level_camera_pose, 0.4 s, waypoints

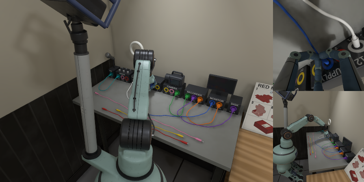R 80 753 1185, 14 97 22, 19 -24 95, 0, tips 0 -5 131, 10 4 131, -7 2 131. Base. Camera 786, -2 54 84, 100 4 0
R520688546514597522519476595000t500500500i500500500m500500500 B500500500

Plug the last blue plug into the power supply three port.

R521688548516596524518473595027t500523477i471484466m528485465
